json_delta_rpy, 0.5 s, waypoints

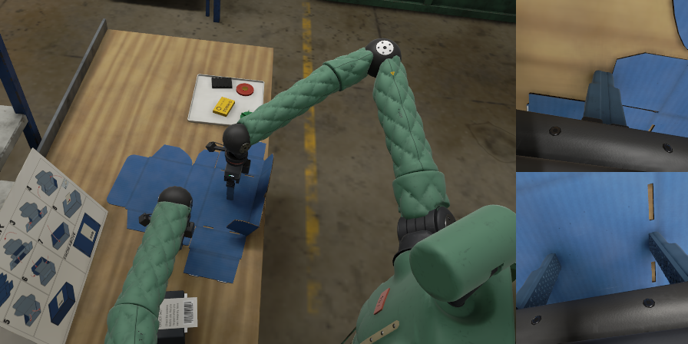R 648 -350 875, 0 0 -100, 14 -99 0, 100. L 718 -79 873, 0 -1 -100, 14 -99 1, 0. Base. Camera 397 520 2019, 13 -63 -76, -95 -31 10

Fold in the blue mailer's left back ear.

{"right": {"position": {"x": -0.4, "y": 1.2, "z": -7.5}, "rotation": {"roll": 0.1, "pitch": 0.2, "yaw": 0.1}}, "left": {"position": {"x": 0.4, "y": -3.5, "z": 9.7}, "rotation": {"roll": -15.3, "pitch": -2.1, "yaw": -0.1}}, "base": {"forward": 0.0, "left": 0.0, "turn_left": -0.1}}
